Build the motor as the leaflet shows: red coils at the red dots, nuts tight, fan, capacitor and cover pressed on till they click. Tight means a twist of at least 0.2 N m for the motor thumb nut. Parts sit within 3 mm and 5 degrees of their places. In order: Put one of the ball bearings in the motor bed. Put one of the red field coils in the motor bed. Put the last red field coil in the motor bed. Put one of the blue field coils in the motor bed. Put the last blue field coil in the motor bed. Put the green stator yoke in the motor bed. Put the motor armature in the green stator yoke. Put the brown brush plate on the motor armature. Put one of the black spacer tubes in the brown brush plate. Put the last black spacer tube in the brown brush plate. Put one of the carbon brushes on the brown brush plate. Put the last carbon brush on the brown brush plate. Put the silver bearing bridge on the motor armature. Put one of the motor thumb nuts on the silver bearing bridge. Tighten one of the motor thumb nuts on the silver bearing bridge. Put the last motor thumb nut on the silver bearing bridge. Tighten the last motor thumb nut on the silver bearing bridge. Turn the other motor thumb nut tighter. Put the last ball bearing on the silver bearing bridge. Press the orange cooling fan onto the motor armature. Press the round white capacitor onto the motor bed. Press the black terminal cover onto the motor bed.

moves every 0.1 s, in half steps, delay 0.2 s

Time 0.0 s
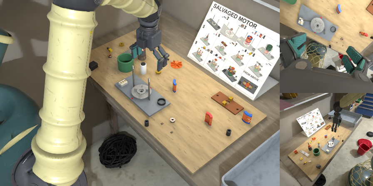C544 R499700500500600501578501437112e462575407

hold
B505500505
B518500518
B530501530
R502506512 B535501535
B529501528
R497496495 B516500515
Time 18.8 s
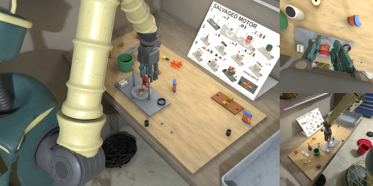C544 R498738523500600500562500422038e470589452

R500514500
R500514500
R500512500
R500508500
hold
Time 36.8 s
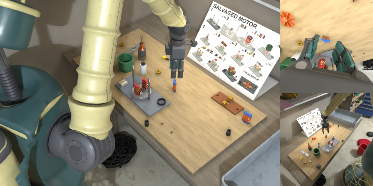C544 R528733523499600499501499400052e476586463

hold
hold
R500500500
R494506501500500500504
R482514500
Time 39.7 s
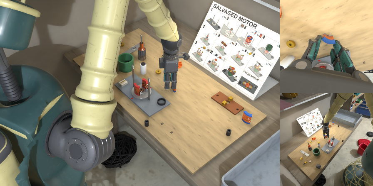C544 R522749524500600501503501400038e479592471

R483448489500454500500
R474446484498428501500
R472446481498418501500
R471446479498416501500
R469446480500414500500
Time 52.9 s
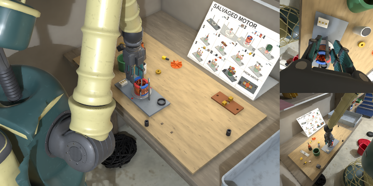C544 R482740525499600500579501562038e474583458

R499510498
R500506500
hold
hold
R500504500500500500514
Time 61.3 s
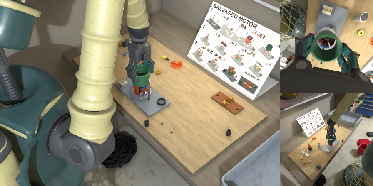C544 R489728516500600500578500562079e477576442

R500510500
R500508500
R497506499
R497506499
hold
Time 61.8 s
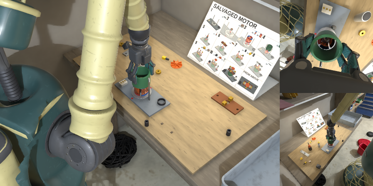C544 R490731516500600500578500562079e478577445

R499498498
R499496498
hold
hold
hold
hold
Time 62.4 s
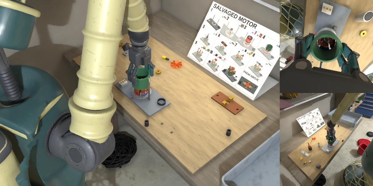C544 R489733516500600500578500562079e478578446

hold
R497494499
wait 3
R500508500
R500522500
R500528500
R500528500
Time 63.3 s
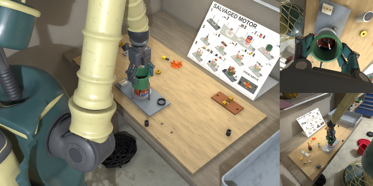C544 R489733516500600500578500562079e478578447

R497526499
R497524499
R499518498
R499512498
hold
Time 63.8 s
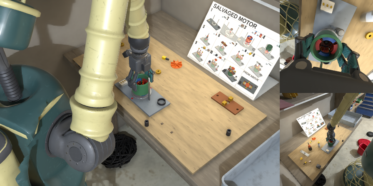C544 R489742516500600500578500562079e479582454

hold
R500502500499500498515
hold
hold
hold
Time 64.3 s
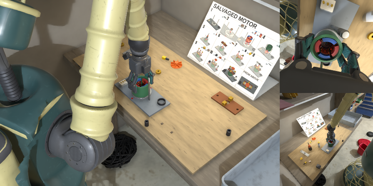C544 R489744516500600500578500562079e479583456

hold
hold
R498484501
R500466500
R500444500
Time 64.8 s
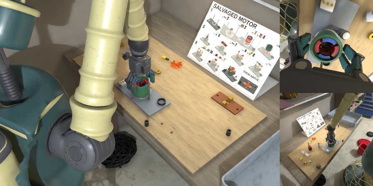C544 R489744516500600500578500562094e479583457

R499428503
R499420516500502500500
R498422535
R499444571500506500500
R497470601500512500500
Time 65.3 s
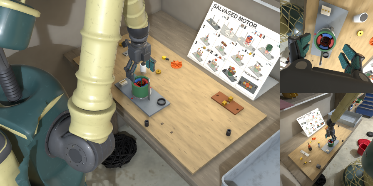C544 R489729517500600500578500562094e477577444

R497488619498514501500
R496492622500512500500
R497490619502512499500
R496490617502514499500
R496492617502514499500
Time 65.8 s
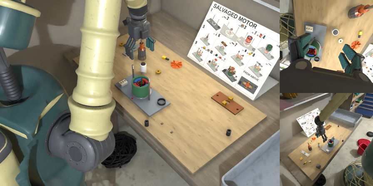C544 R489720543500600499584500555094e474581455

R497494619502512499500e483548575
R498492616503512501500e485552574
R497494606503512501500e488552567
R498504578502508499500e493542551
R497514547502506499500
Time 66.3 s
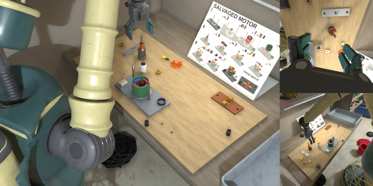C544 R488717577500600499590501543094e470594476

R500512521
hold
hold
hold
R505508488500498500460
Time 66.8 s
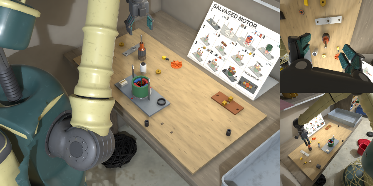C544 R488719586500600499592500539094e469601484

R509520479500498500460
R509530482500500500460
R503536494500500500468
R498540501
R498542501
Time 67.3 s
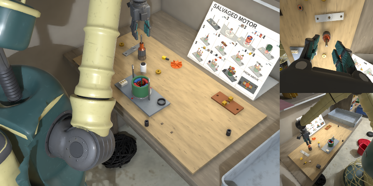C544 R490723583500600500592500540046e471601484

R499540498
R499538498
R500538500
R500534500
R500520500
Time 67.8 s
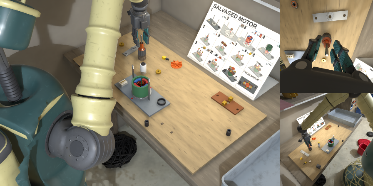C544 R489734583500600500592500540038e472605488

hold
hold
R499498498502500499462
hold
hold
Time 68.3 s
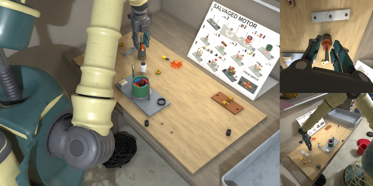C544 R489738583500600500592500540038e472607490

hold
hold
hold
R500486500
R500472500
R500452491
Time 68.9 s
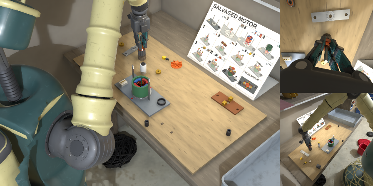C544 R489738583500600500592500540017e472607490

R500440478500498500500
R500440444500494500500
R499450408498490501500
R500452389500488500500
R502452388500486500500
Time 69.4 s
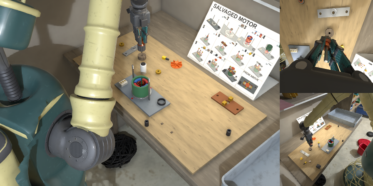C544 R489726575501600501590499543017e471599481

R500452389498486501500e504440405
R498454390498486501500e501444404
R500452389498488501500
R500452389498488501500
R500458389498488501500
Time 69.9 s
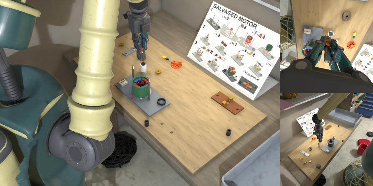C544 R489714545500600501584499554017e473581456

R500470394497488499500
R500498414497490499500
R500528439
R499552469498498501500
R499560489
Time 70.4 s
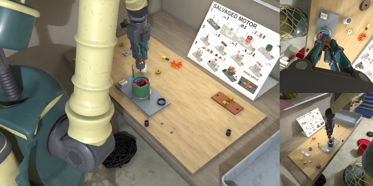C544 R489707520500600501579499562017e474571430

R498554496
R499540498
R499522498
hold
hold
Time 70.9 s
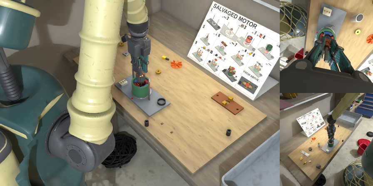C544 R489722516500600500578500562017e477574437

hold
R501506502
R501516502501500502500
R501518502
R502512499
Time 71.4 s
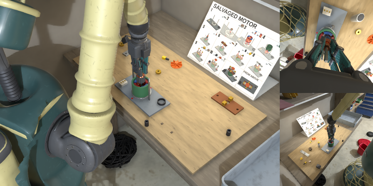C544 R489723516500600501578500562017e477575438

R499508498
R497508499
hold
R500500500
hold
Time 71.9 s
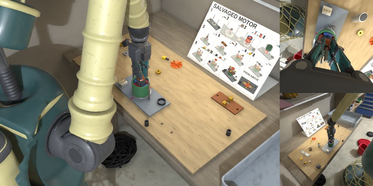C544 R489728516499600501578500562017e479576441

hold
R500506500
R500514500
R500514500
R498508501
R497506499
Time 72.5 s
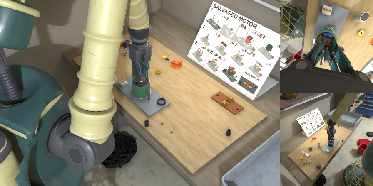C544 R489730516499600501578500562017e479577443

R497508499
R499510498
R500510500
R500510500
R500510500
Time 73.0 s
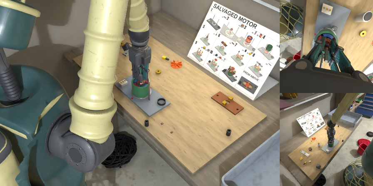C544 R489733516499600501578500562017e480578446

hold
hold
R497502499500500500514
R497502499500500500513
hold
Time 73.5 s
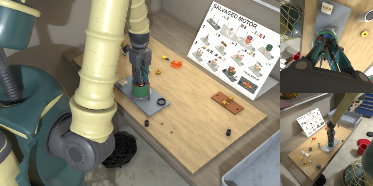C544 R489735516499600501578500562017e480579447

hold
hold
hold
R500482500500500500540
R500462500500500500540
R500440500500500500540e482478453
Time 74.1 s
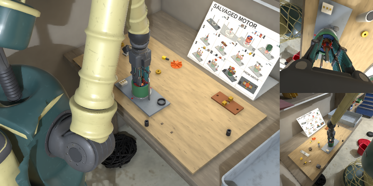C544 R489735516499600501578500562030e480579448

R502424499500500500528e481476442
R512416498e492476434
R531426495e509482441
R569470489e537500467
R601514485e561514495
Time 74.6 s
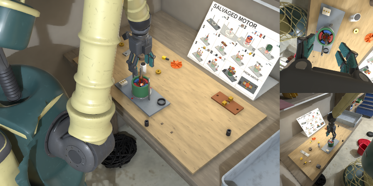C544 R491716515499600501578500562074e477573434

R616538484497500499500e573522509
R618540483e574526511
R615538482e572528507
R614538480e571528506
R617540481e571530506
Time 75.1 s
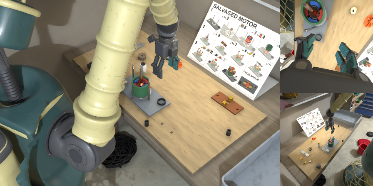C544 R519721511499600500578501562074e493577430

R619540482501498497500e570534504
R617540481
R614540480
R617540481
R618540483
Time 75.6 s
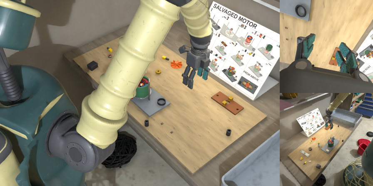C544 R547730506499600501578501563074e513586430

R615538482
R604538483
R577536487
R545534492
R519520497
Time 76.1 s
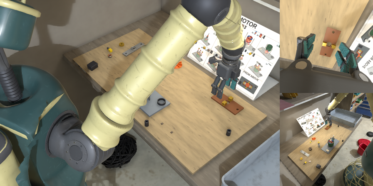C544 R577740501499600501578501563074e533598428

hold
hold
R498498501499500498500
hold
R500508500
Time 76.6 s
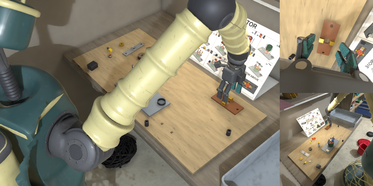C544 R583745500500600501578500563074e537602429

R500524500
R503538501
R501542502
R500538500
R497534499
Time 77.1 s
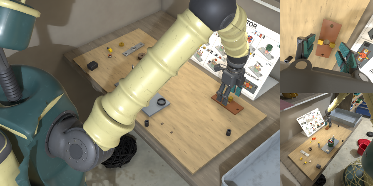C544 R584751500500600500578500563074e538604432

R498522501
R498510501
hold
hold
hold
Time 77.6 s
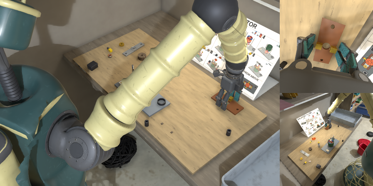C544 R584757500500600500578500563074e540608436

R500500500500500500460
R500500500500500500460
R498498501500500500460
R498498501500500500460
R498498501500500500490
R499498498500500500490
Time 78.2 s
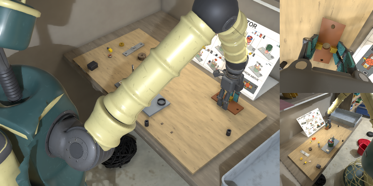C544 R584757500500600500578500563057e540608435

R499498498500500500490
hold
hold
hold
R498498501
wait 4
R489478501
R473458505
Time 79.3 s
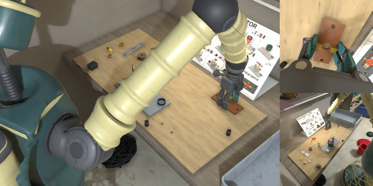C544 R584757500500600500578500563058e541608435

R438444510
R404442515
R387442517
R385442518
R385444518498500501500
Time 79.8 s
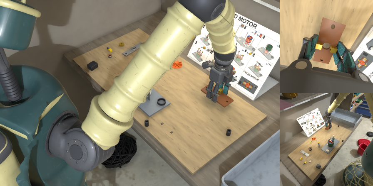C544 R568746503501600501578499563058e531599434

R385444518
R383442519
R385442518
R385442518
R386444520
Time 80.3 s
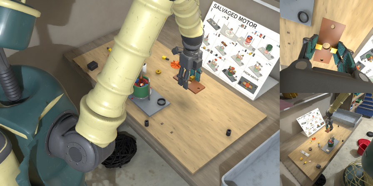C544 R537731508501600500578499563058e509585434

R384444521
R383442519
R385442518
R389450518
R413482514
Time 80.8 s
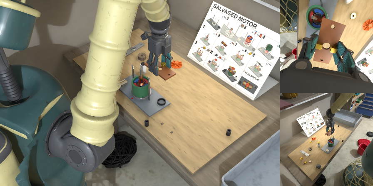C544 R506715513501600500578499563058e487575430

R440518511
R470540507e491508534
R492544502501502502500
R498526501
hold
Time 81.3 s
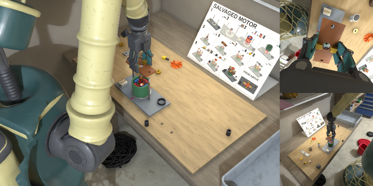C544 R490716516501600499578500563058e475573433

hold
hold
R499506498
R499514498
R499514498
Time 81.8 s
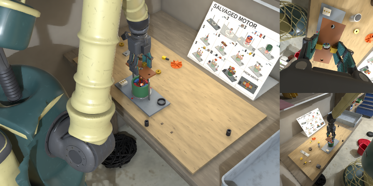C544 R489719516500600500578500563058e476574435

R500510500
R500508500
R500510500
R498516501
R498520501
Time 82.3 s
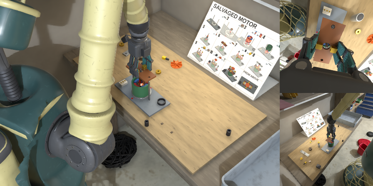C544 R489723516500600500578500563058e476574438

R500520500
R499518498
R499512498
hold
hold
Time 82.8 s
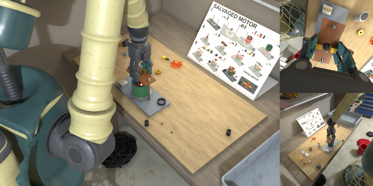C544 R489727516500600500578500562058e477576442

hold
R498512501
R498526501
R500532500
R500530500
R499524498
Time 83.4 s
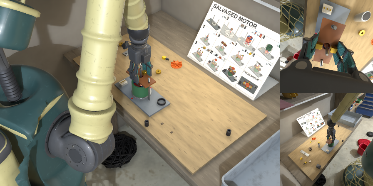C544 R489731516500600500578500562058e477577445

R499516498
hold
hold
R498504501500500500515
R498504501500500500514
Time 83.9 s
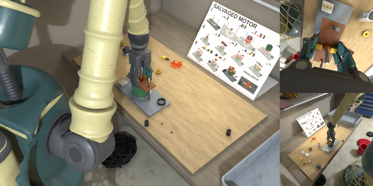C544 R489736516500600500578500562058e479579449

hold
hold
hold
hold
hold
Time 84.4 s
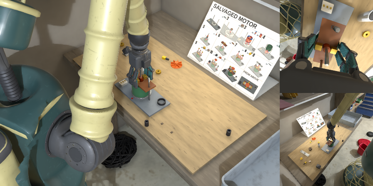C544 R489737516500600500578500562072e479580450

R500482500
R500460500
R499434498
R500420500
R500426500
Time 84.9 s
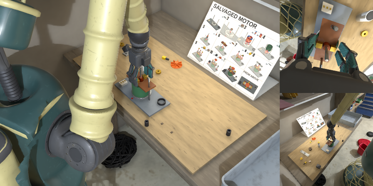C544 R489733516500600500578500562072e478578446

R500444500
R501470502
hold
hold
hold
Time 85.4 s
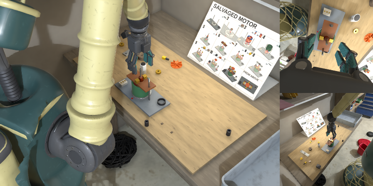C544 R489716515500600500578500562072e476573433

B499500499
B490500492
B476500481
B464501469
R497494490 B460502464
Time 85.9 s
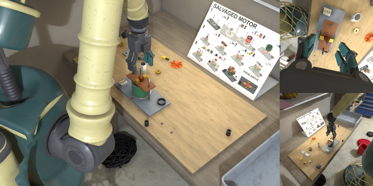C544 R490717514500600500578500562072e476573431

R500498496 B466501470
B480501484
R500504512
hold
hold
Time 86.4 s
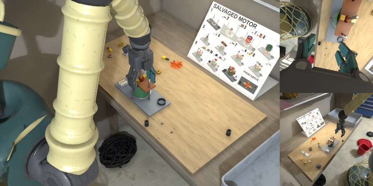C544 R491716488500600501584500554072e470573408

R498498497
hold
hold
hold
hold
